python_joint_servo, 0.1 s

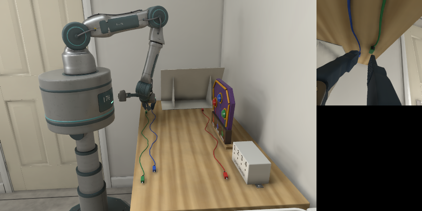R joints -38 74 124 -57 -55 -21, 228 369 47, -23 69 -68, -95 -31 0, 28. Torso joints 367. Base. Camera 746 -1020 562, -28 90 -32, 96 29 -3
arm.servo_j([-0.659, 1.295, 2.173, -0.986, -0.968, -0.375])
arm.gripper.move(0.028)
torso.move(0.367)
base.move(0.000, 0.000, 0.000)

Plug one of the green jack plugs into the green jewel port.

arm.servo_j([-0.664, 1.298, 2.174, -0.979, -0.971, -0.378])
